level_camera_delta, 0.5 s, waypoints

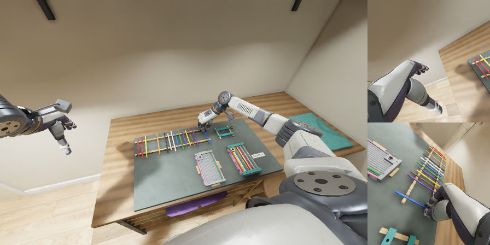R 119 591 519, 0 100 0, -98 0 -19, 0, tips 15 36 125, 17 53 126, 7 44 71, -10 40 64, -21 39 58. L -391 362 284, 0 100 0, 42 0 -91, 96, tips 15 12 123, 21 -106 124, 4 -106 125, -13 -107 122, -28 -104 102. Base. Camera 1431, 0 71 70, 100 0 0

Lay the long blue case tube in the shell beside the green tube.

R507470437505502497500t501503499i500499499m500500501r500500501l500500500 L500500500 B500500500
